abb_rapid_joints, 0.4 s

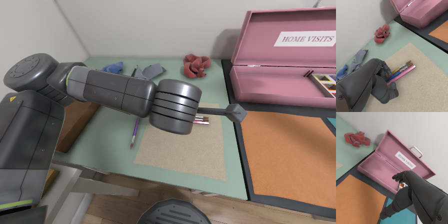R joints 140 69 -75 109 -90 98 -140, 503 -332 973, 0 0 -100, 100 0 0, 96, tips 15 -12 123, 21 106 124, 4 106 125, -13 107 122, -28 104 102. L joints 120 24 -86 126 65 -99 100, 478 24 786, 0 0 -100, -100 -3 0, 9, tips 18 -29 106, 18 -64 108, 6 -43 74, -10 -40 65, -22 -40 58. Torso joints 74. Base. Head 12 32. Camera 262 16 1115, 59 17 -79, 19 -98 -7
T_ROB_R: MoveAbsJ [139.7,69.1,-75.0,109.4,-90.4,97.8,-140.1], vmax, fine, tool0;
T_ROB_R: g_MoveTo 96.0;
T_ROB_R: Set_thumb [14.9,-12.0,123.1];
T_ROB_R: Set_index [21.1,105.6,124.2];
T_ROB_R: Set_middle [3.9,106.3,125.3];
T_ROB_R: Set_ring [-12.5,106.7,121.6];
T_ROB_R: Set_little [-28.1,104.4,102.2];
T_ROB_L: MoveAbsJ [120.4,24.0,-86.4,125.7,64.8,-98.8,100.5], vmax, fine, tool0;
T_ROB_L: g_MoveTo 9.4;
T_ROB_L: Set_thumb [17.7,-29.3,106.2];
T_ROB_L: Set_index [17.8,-64.3,108.1];
T_ROB_L: Set_middle [6.4,-43.1,73.8];
T_ROB_L: Set_ring [-9.6,-40.0,64.7];
T_ROB_L: Set_little [-21.7,-39.6,58.0];
Set_torso [74.1];
Set_base [0.0,0.0,0.0];
Set_head [11.6,31.5];

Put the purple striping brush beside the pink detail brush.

T_ROB_L: MoveAbsJ [121.4,24.6,-85.0,125.8,66.6,-99.3,99.4], vmax, fine, tool0;
T_ROB_L: g_MoveTo 9.8;
T_ROB_L: Set_thumb [17.7,-29.3,106.5];
T_ROB_L: Set_middle [6.4,-43.2,73.9];
T_ROB_L: Set_ring [-9.7,-40.1,65.4];
T_ROB_L: Set_little [-20.9,-38.8,59.4];
Set_base [-0.1,-0.1,0.0];
